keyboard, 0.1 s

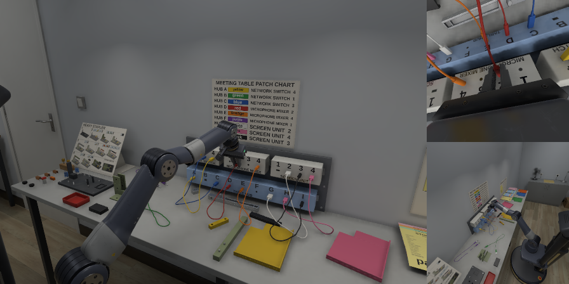R 109 446 1096, 25 85 46, -88 0 47, 12. Base. Camera 640, 0 29 96, 100 1 0

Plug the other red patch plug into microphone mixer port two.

> z16
